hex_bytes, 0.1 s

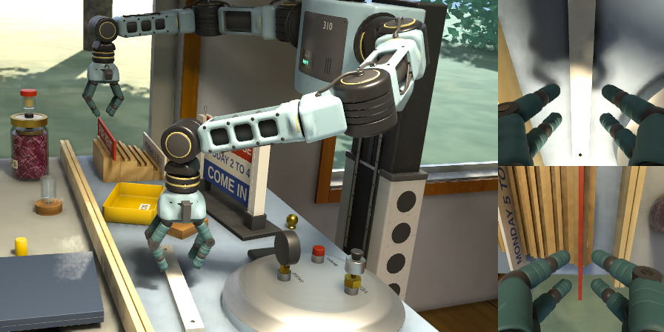R -373 392 1651, 1 100 -1, -92 1 -40, 22, tips 19 -19 131, 19 19 131, -19 19 131, -19 -19 131. L -86 497 995, 0 100 0, 96 0 29, 43, tips 18 30 131, 19 -30 131, -19 -30 131, -19 30 131. Base. Camera 556, 2 30 95, 100 -8 0

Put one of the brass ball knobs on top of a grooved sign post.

79F7FB8138047FE812CE28008008008008008008008008008008008008048007FF8008008009C5800800800800800800800800800800800800800800800
